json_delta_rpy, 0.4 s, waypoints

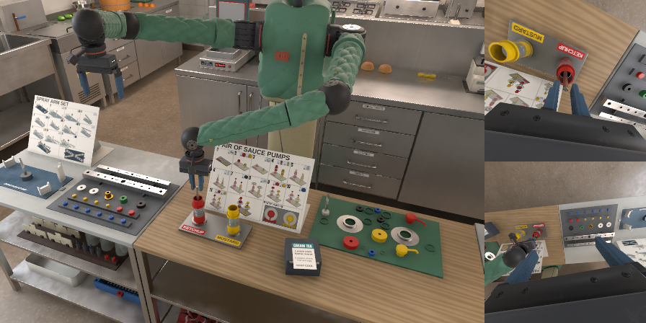R 864 -518 584, 0 0 -100, 0 -100 0, 110. L 776 -263 192, 0 0 -100, 0 -100 0, 22. Base. Camera 1820 171 1044, -81 -20 -55, -24 97 0

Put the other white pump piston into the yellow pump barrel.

{"right": {"position": {"x": -0.8, "y": 0.3, "z": 0.8}, "rotation": {"roll": -0.1, "pitch": -0.1, "yaw": 0.0}}, "left": {"position": {"x": -4.9, "y": 51.9, "z": 47.2}, "rotation": {"roll": 0.1, "pitch": 0.1, "yaw": -7.4}, "grip": 0.23}}
